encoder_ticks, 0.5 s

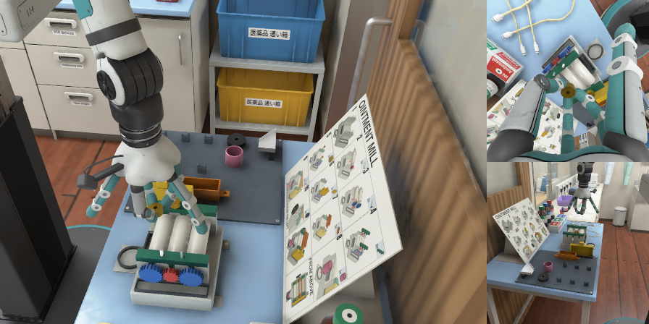R joints 40 42 110 1 24 -124, 446 -323 210, 5 -3 -100, 12 99 -3, 20, tips 0 -17 147, 100 -32 140, 11 15 147, -11 15 147, -89 -29 145. Torso joints 929. Base. Camera 617 -831 776, -4 75 -66, 100 8 4
2505,2531,3300,2056,2324,636,20,0,-17,147,100,-32,140,11,15,147,-11,15,147,-89,-29,145,929,0,0,2048

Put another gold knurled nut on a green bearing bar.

2518,2661,3191,2052,2337,552,5,0,-6,141,100,-32,141,5,6,142,-6,8,143,-89,-29,145,929,0,0,2048
